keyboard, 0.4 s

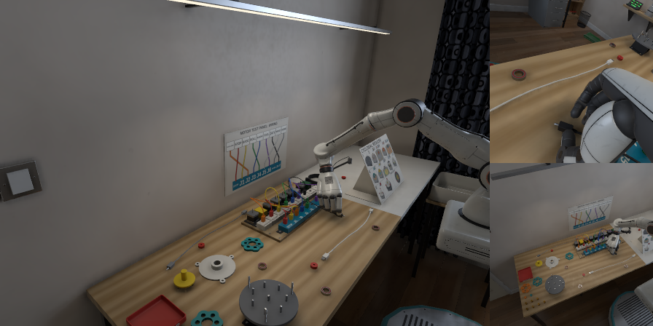R 441 697 1215, 24 97 -4, -20 1 -98, 13, tips 24 43 155, 24 91 157, 9 62 106, -14 57 94, -31 56 85. Base. Camera 717, 0 35 94, 100 -1 0

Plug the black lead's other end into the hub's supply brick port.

> f11 x1
